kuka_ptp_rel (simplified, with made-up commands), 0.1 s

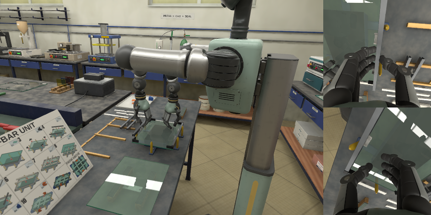R joints 91 30 -114 125 -70 -12 134, 369 -124 928, 0 0 -100, 66 75 0, 20, tips 0 -20 145, 23 18 146, 0 18 146, -23 18 146. L joints 93 5 -111 82 -70 11 -2, 507 -17 951, -9 -1 -100, 98 17 -9, 4, tips 0 12 144, 23 -9 146, 0 -9 146, -23 -10 146. Torso joints 830. Base. Camera -39 895 1456, 40 -84 -36, -90 -44 3

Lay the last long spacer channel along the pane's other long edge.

R: GRIP(20.1)
L: PTP_REL {A1 -0.06, A2 -0.29, A3 -0.08, A4 -0.04, A5 -0.27, A6 -0.30, A7 0.72}
L: GRIP(0.0)
